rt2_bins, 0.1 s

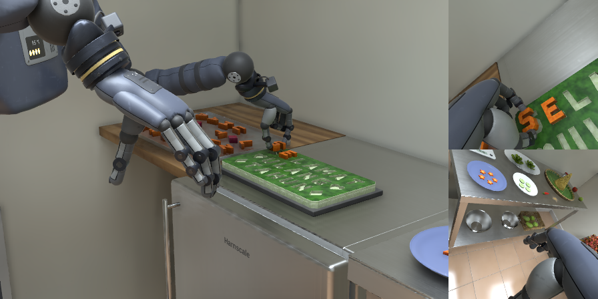R 473 -387 252, 0 0 -100, 100 0 0, 96, tips 15 -12 123, 21 106 124, 4 106 125, -13 107 122, -28 104 102. L 502 433 55, 0 0 -100, -69 -73 0, 19, tips 15 -23 124, 16 -70 125, 6 -45 62, -11 -42 56, -22 -42 51. Base. Camera 696 -1068 510, -20 93 -30, 98 21 -2

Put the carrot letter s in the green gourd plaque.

0 128 128 128 128 128 128 0 128 128 128 128 128 128 128 128 128 128 128 128 128 128 128 128 128 126 128 128 128 245 128 128 128 128 128 128 128 128 128 128 128 128 128 128 128 128 128 128
